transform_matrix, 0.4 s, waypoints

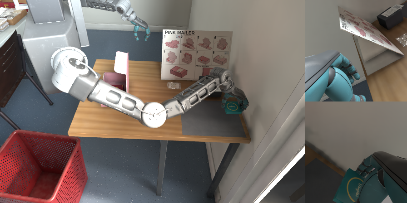R 743 -313 100, 0 0 -100, 95 -30 0, 70, tips 15 5 124, 21 89 125, 4 91 125, -12 91 122. L 449 304 188, -1 0 -100, -98 22 1, 36, tips 15 -22 124, 21 -72 126, 4 -72 125, -13 -72 122. Base. Camera 119 -913 861, 23 68 -70, 95 -30 2
right matrix: 0.300 0.954 0.003 0.743 0.954 -0.300 -0.005 -0.313 -0.004 0.004 -1.000 0.100; gripper: 0.070; thumb: 0.015 0.005 0.124; index: 0.021 0.089 0.125; middle: 0.004 0.091 0.125; ring: -0.012 0.091 0.122
left matrix: -0.221 -0.975 -0.011 0.449 -0.975 0.221 -0.004 0.304 0.006 0.010 -1.000 0.188; gripper: 0.036; thumb: 0.015 -0.022 0.124; index: 0.021 -0.072 0.126; middle: 0.004 -0.072 0.125; ring: -0.013 -0.072 0.122
base: 0.000 0.000 0.000

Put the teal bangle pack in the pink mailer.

right matrix: 0.299 0.954 0.002 0.743 0.954 -0.299 -0.004 -0.312 -0.003 0.003 -1.000 0.099; gripper: 0.055; thumb: 0.015 0.025 0.123; index: 0.021 0.077 0.125; middle: 0.004 0.090 0.125; ring: -0.012 0.087 0.122
left matrix: -0.220 -0.975 -0.012 0.449 -0.975 0.221 -0.003 0.305 0.006 0.011 -1.000 0.188; gripper: 0.035; thumb: 0.015 -0.021 0.124; middle: 0.004 -0.073 0.125
base: -0.003 0.001 -0.002
